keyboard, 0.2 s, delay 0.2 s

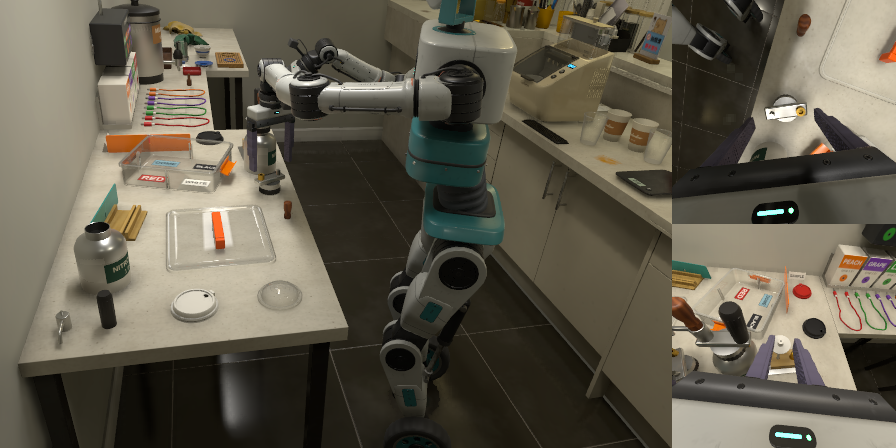R -198 541 1670, -75 65 -8, -11 0 99, 34. L -141 629 1417, 0 100 0, -74 0 -67, 110. Base. Camera 1521, 4 50 86, 100 -7 0

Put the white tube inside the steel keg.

R> a8 f10 s3 L> f14 s2
